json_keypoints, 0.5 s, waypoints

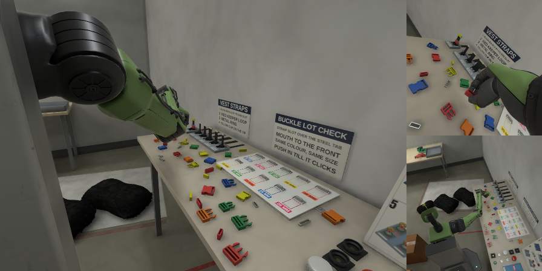R 573 -596 142, 1 -6 -100, 36 -93 6, 5, tips 15 37 124, 24 57 125, 7 56 126, -11 43 55. Base. Camera -292 -136 439, 78 -54 -32, -57 -82 1
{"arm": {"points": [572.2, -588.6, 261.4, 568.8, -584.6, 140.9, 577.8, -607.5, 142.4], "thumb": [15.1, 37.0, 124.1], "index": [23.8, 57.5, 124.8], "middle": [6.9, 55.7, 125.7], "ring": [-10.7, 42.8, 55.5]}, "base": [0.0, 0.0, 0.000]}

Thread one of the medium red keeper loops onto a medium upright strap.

{"arm": {"points": [572.8, -588.7, 261.2, 570.3, -586.7, 140.9, 577.5, -605.3, 142.1], "thumb": [16.7, 51.3, 118.5], "index": [22.7, 51.5, 122.6], "middle": [5.5, 47.9, 122.3], "ring": [-10.8, 42.8, 55.4]}, "base": [64.2, -1.9, -0.062]}
